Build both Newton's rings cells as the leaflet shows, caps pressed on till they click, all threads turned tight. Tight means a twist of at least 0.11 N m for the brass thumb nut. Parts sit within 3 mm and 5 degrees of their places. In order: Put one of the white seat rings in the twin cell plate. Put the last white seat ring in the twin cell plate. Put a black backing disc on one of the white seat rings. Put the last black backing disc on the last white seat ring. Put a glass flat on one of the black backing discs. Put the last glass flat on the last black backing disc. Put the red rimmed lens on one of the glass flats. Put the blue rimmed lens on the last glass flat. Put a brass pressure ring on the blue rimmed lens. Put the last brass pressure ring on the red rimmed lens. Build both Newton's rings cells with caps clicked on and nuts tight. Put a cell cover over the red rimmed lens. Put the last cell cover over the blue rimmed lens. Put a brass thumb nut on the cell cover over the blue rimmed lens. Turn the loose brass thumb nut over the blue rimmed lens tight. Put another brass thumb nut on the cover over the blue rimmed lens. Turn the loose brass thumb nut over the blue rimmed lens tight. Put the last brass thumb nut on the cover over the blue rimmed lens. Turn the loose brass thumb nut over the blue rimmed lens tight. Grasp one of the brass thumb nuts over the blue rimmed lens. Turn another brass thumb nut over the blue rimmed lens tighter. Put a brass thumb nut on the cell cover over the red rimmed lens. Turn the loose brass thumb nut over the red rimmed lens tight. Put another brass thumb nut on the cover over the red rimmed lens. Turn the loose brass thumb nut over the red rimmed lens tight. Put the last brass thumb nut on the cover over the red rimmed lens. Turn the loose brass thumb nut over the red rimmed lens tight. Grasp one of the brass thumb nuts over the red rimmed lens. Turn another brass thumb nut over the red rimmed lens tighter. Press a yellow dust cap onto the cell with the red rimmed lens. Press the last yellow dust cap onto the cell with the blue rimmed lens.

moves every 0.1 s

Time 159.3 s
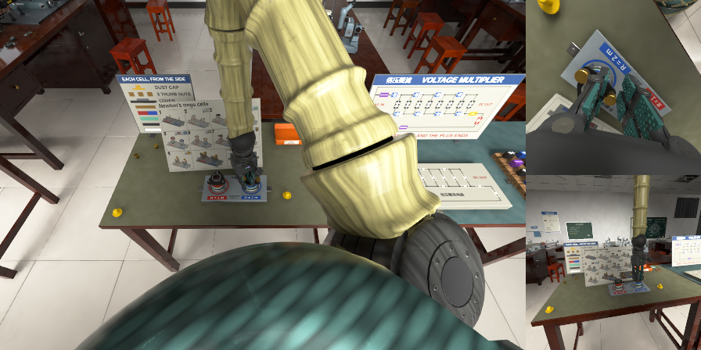C554 R485683384500600500412500453024e490506374 E462554

R492500522
R488500528
R488500526
R489500516
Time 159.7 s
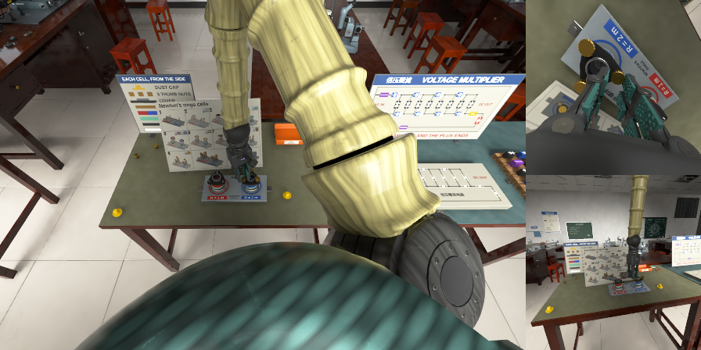C554 R480683393500600499412499453023e491507375 E462554

R491500503
R501500489
R511500482
R510500486
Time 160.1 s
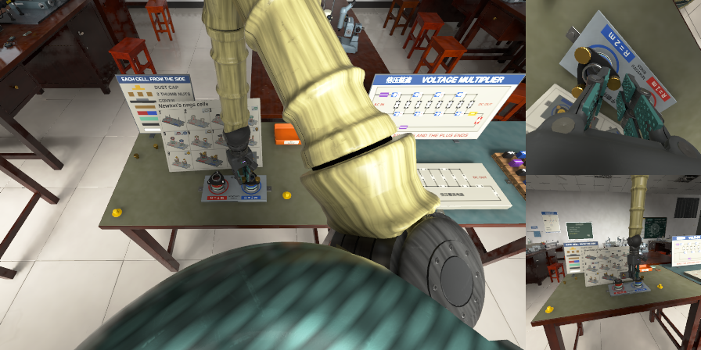C554 R482683389500600500412500453023e489507374 E462554

hold
hold
hold
R500499499
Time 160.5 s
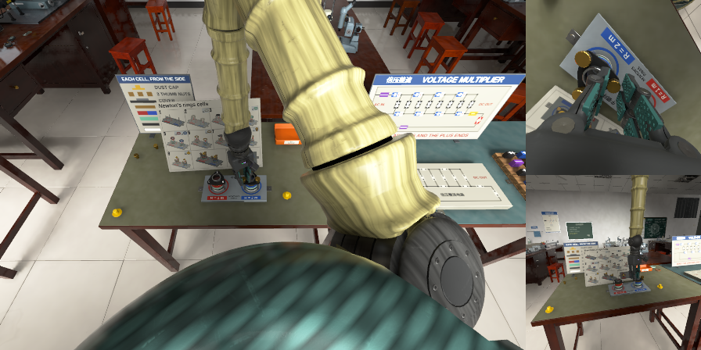C554 R482683389500600500412500453023e489507373 E462554

hold
R500499499
R500500499
hold
hold
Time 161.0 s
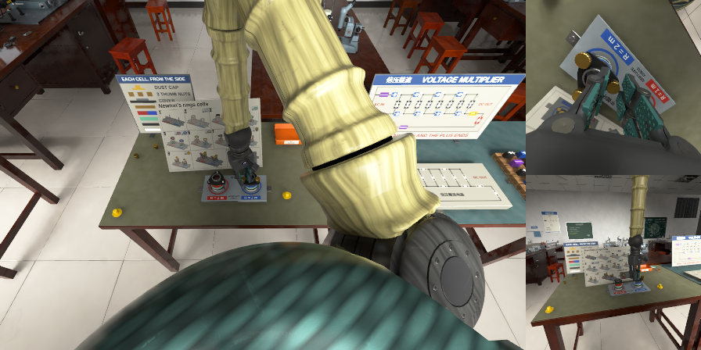C554 R482683388500600500412500453023e489507373 E462554

hold
R500499500
R500499500500500500477
hold
hold
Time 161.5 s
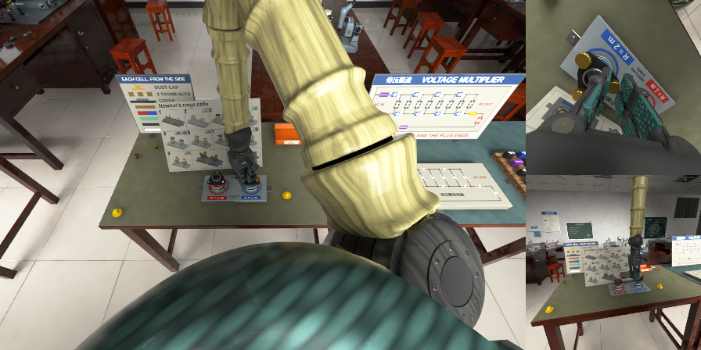C554 R482683389500600500412500453017e489506373 E462554

hold
R500500499500504500500
R500500499500523500500
R500500499500543500500
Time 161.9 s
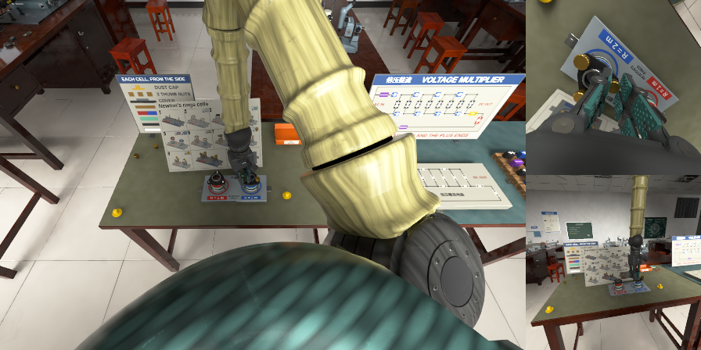C554 R482683389500600500409500459016e489506373 E462554

R500500499500552500500
R500500499500554499500
R500500499500554499500
R500500499500555500500
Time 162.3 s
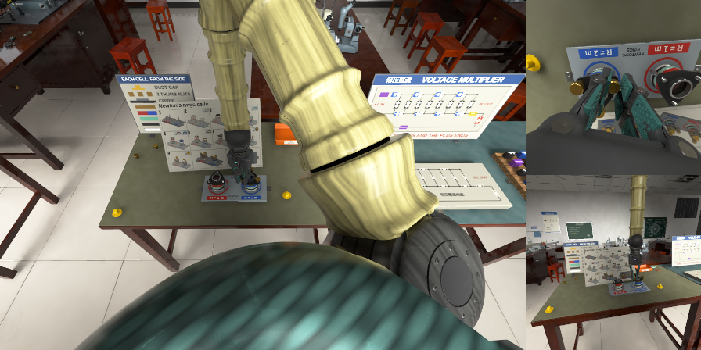C554 R482683389500600500410500544017e486506372 E462554

R500500499500554500500
R500500499500554499500
R500500499500553499500
R500500499501550499500
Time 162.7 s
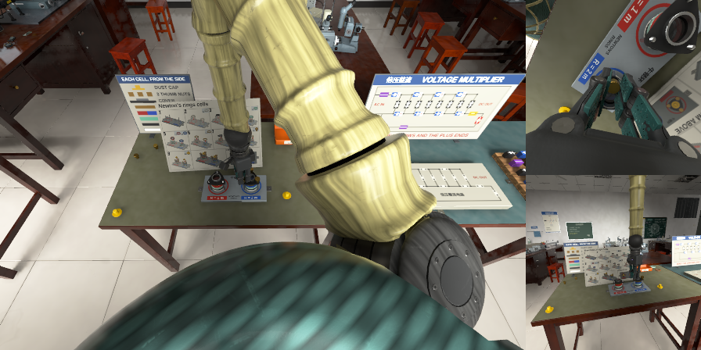C554 R482683389500600500461500592017e482507369 E462554

R500500499500532500500
R500500499500510500500
hold
R500499499500500500500
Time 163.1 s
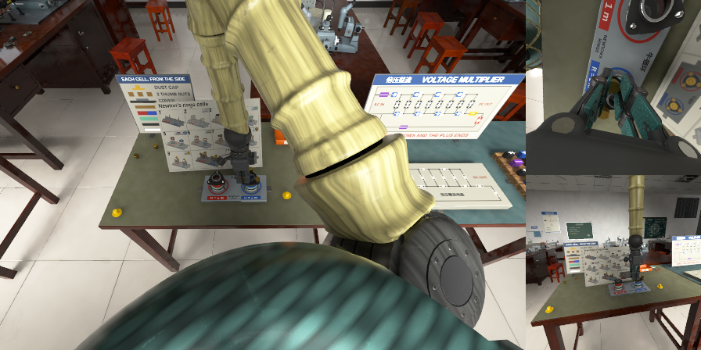C554 R482683389500600500498500600016e480507368 E462554

R500499499500500500518
hold
hold
hold
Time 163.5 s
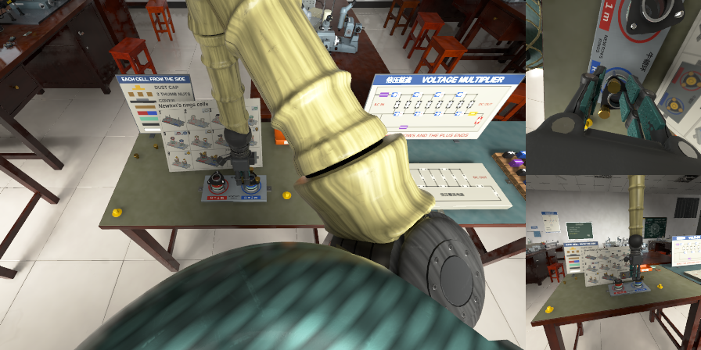C554 R482683388500600500499500600034e480507368 E462554

R500499500
R500492500500499500500
R500485500500496500500
R502486500500481500500
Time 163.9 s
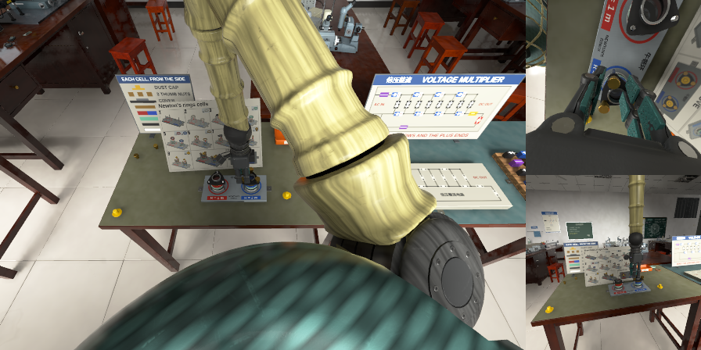C554 R482679389500600500492500600034e479504366 E462554

R505492499500464500500
R507497500500455500500
R507499501499453500500
R506500500499452500500
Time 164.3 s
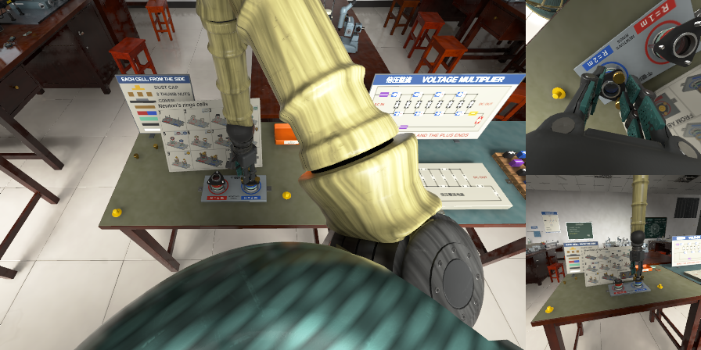C554 R485678388500600500431500572034e486501368 E462554

R505499499500452500500
R506499499500451500500
R507500500500451500500
R507501500500452500500
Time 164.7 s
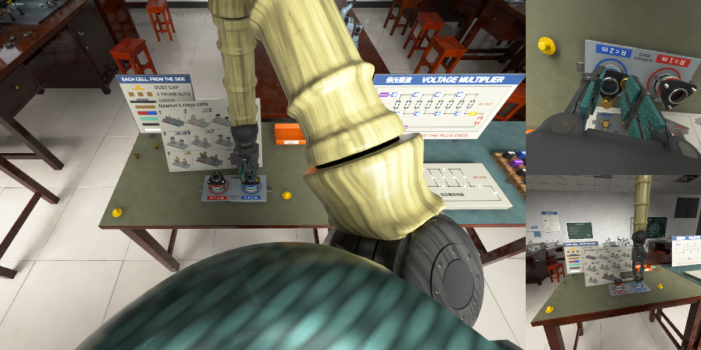C554 R488678389500600500400500504034e492501371 E462554

R506500499500452500500
R506499499499453500500
R506499499499452500500
R507500500500452501500
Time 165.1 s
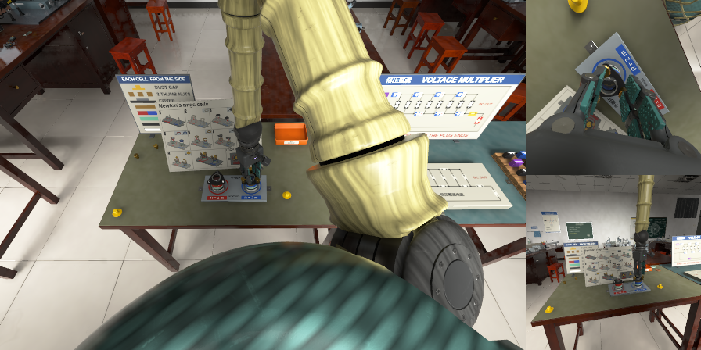C554 R491678388500600500424500435034e497501374 E462554

R507500500500452501500
R507500500500452500500
R506500499500452500500
R506499499500452500500
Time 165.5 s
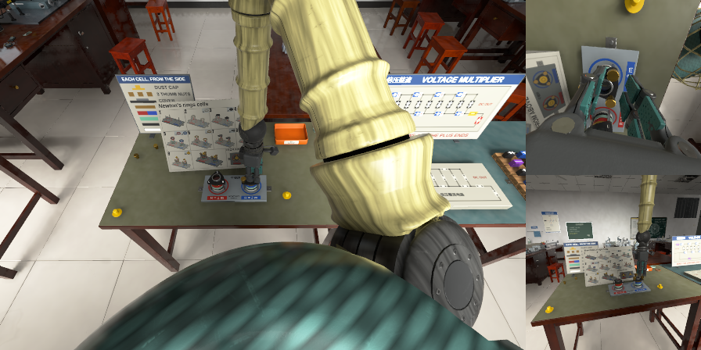C554 R494678388499600500488500401034e502501376 E462554

R506500500500453500500
R506503500500456500500
R505506500500462500500
R502511500500478500500
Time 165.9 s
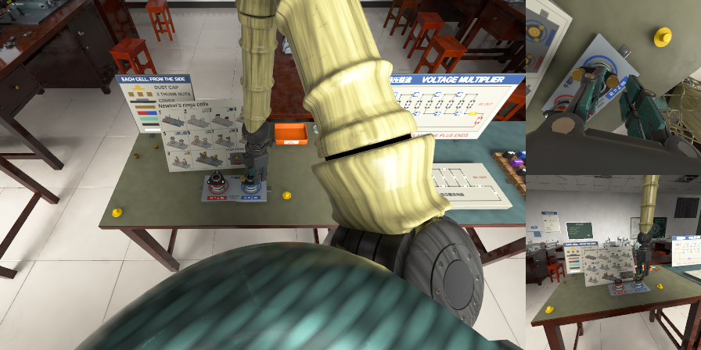C554 R496680388500600500548500412034e505502377 E462554

R500514500500493500500
R500510499
hold
hold
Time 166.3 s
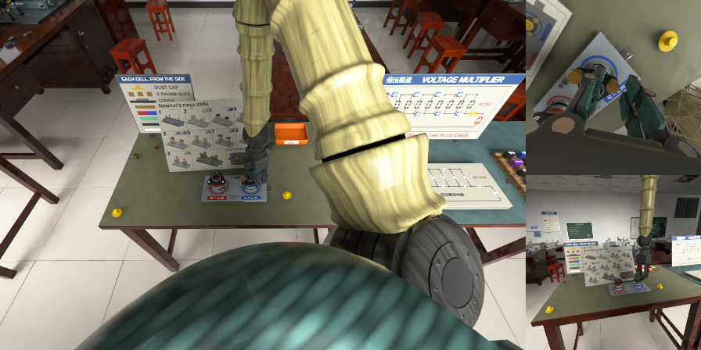C554 R496683388500600500550500413034e503506379 E462554

hold
hold
hold
R499500500
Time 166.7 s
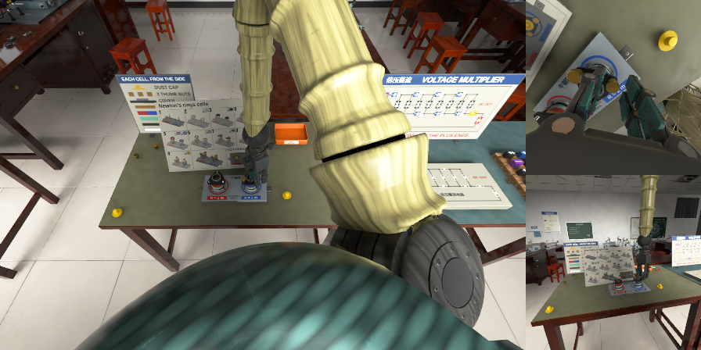C554 R496683388500600500550500413034e503506379 E462554

R499501501
hold
hold
hold
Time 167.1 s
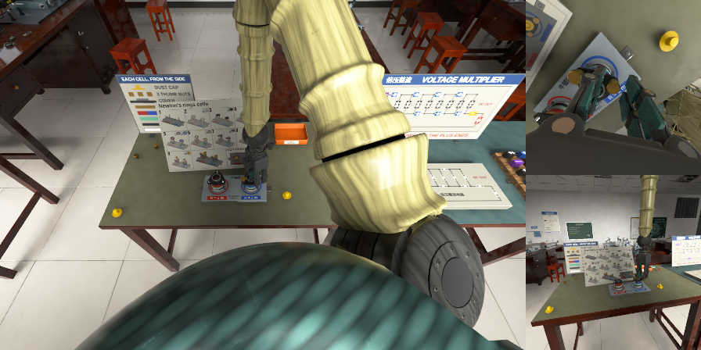C554 R496684389500600500550500413034e503506379 E462554

R500499499500500500466
hold
R499500500
hold
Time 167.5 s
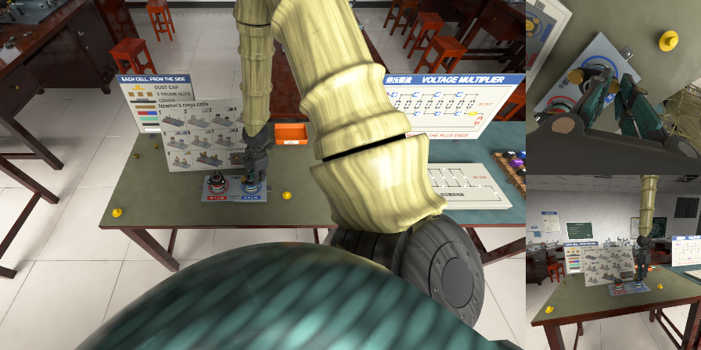C554 R496683389500600500550500413016e503506379 E462554

hold
hold
R500500500500510500500
R500500500500529500500
R499500500501543500500
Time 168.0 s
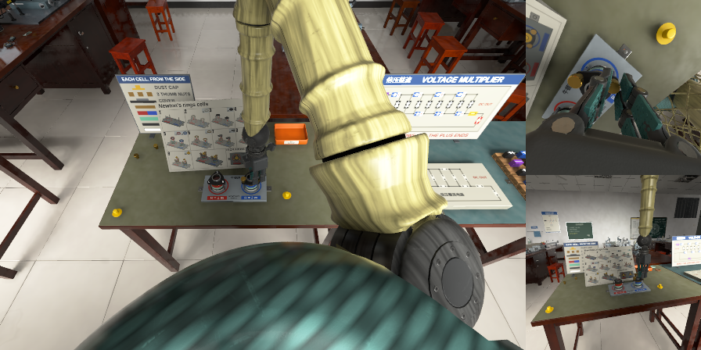C554 R496683389500600500531500405016e503506379 E462554

R499500500501548499500
R499500500500548499500
R499500500500549500500
R499500500500548500500
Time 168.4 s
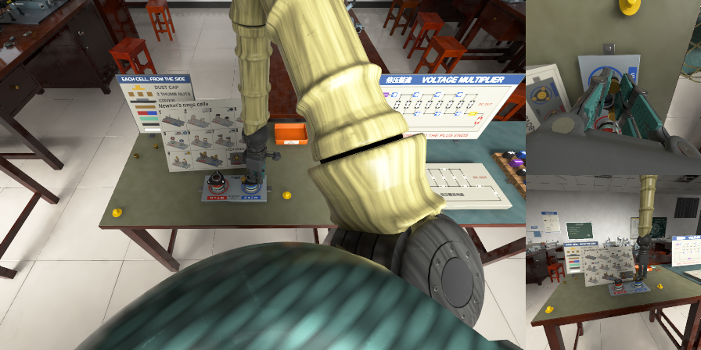C554 R496683389500600500461500408017e501506378 E462554

R499500500500548500500
R499500500500549500500
R499500499501548500500
R499500499501548500500
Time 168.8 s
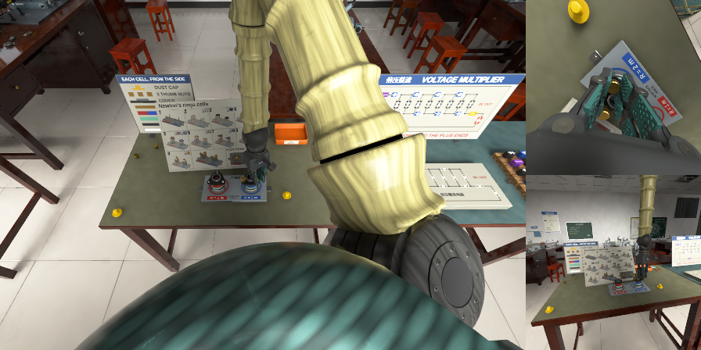C554 R496683389500600500410500457017e499506378 E462554

R499500500500548500500
R499499500499537500500
R499499500500518500500
hold
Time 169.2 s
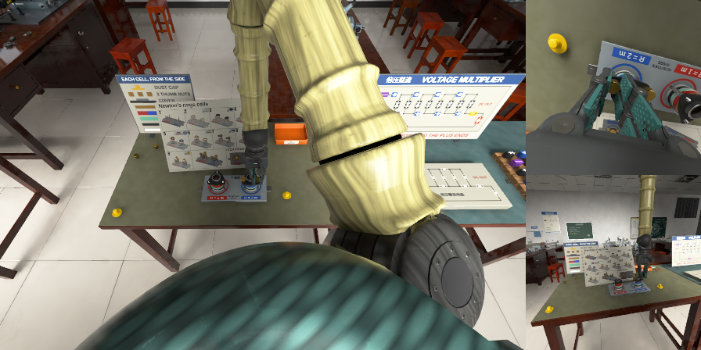C554 R496683389500600500400500506016e499506378 E462554

hold
R499499499500501500518
hold
hold
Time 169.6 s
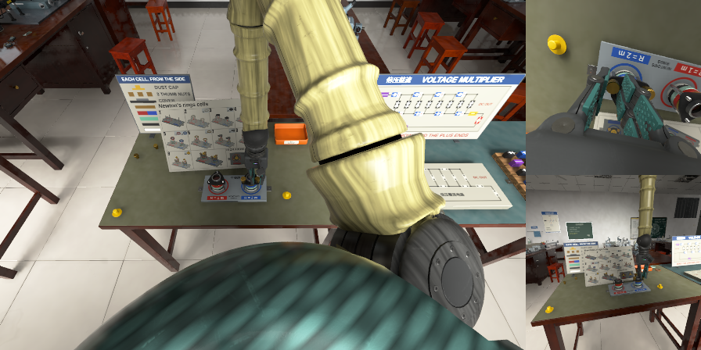C554 R496683389500600500400500507032e499506378 E462554

R500500500
R500499500
R500492500
R500485500500496500500
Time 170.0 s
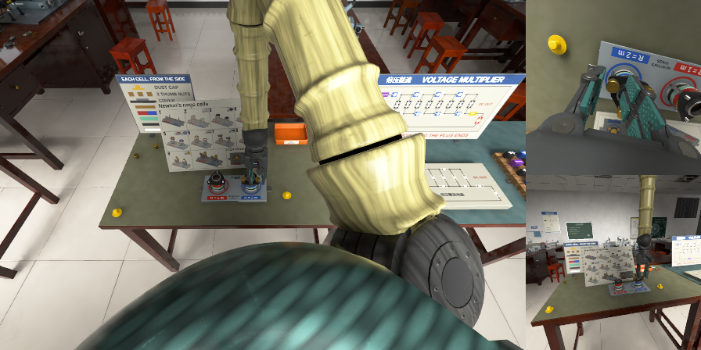C554 R496682389500600500400500508034e499505377 E462554

R498486502500481500500
R496491506500466500500
R495497508500457500500
R495500508500454500500
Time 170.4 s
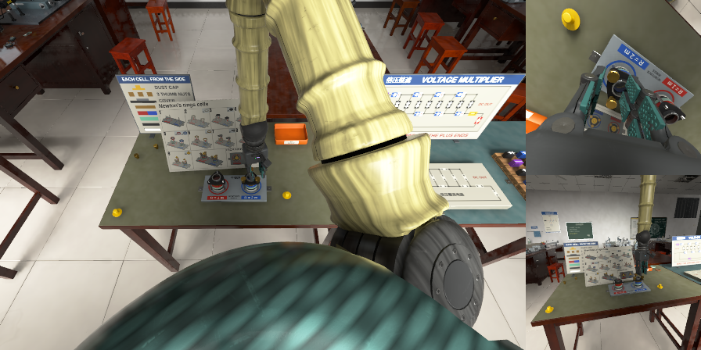C554 R495678391500600500407500463034e500501375 E462554

R496500508500453500500
R496499508500453500500
R495499507499454500500
R495500508499453500500
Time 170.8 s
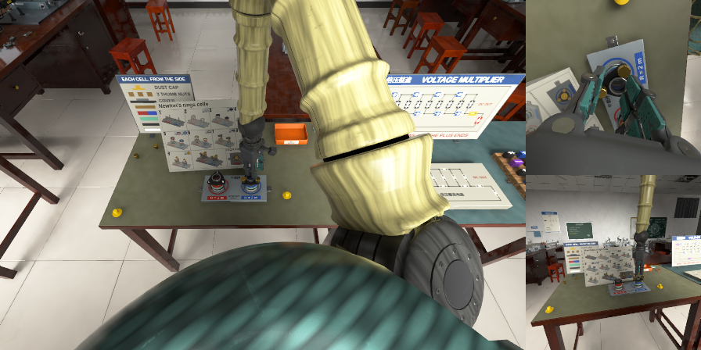C554 R493678395500600500455500411034e504502377 E462554

R495500509500453501500
R495500508500453501500
R495500507500454500500
R495500507500454500500
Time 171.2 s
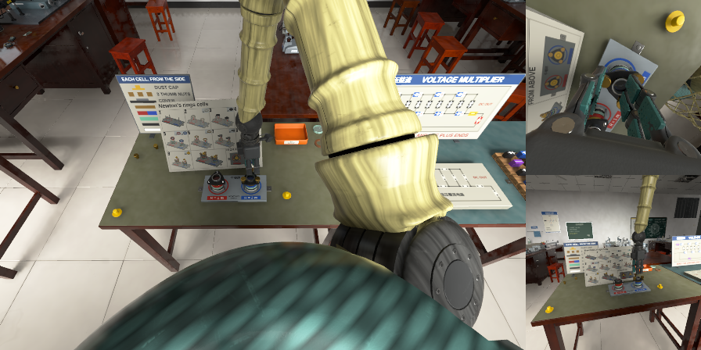C554 R490678398500600500526500404034e510503380 E462554

R495503507500458501500
R496507506500465501500
R499512504500479500500
R499514501
